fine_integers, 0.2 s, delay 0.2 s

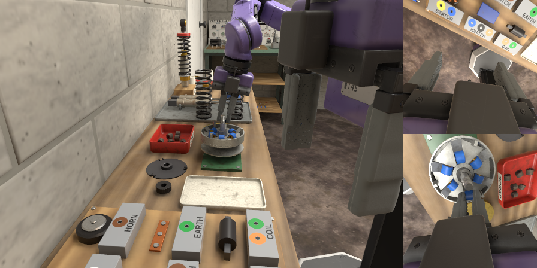R 405 -174 104, 18 -6 -98, 94 -30 19, 13. L 452 329 241, 0 0 -100, 0 -100 0, 94. Base. Camera 592 517 352, -16 -91 -38, -98 18 -1
40541,-17450,10446,24066,17609,1642,1301,45159,32916,24056,-31371,29,6,9400,0,0,0

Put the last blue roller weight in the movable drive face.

40463,-17482,9579,24057,17610,1681,879,45115,32912,24075,-31367,32,-1,9400,1,1,-4
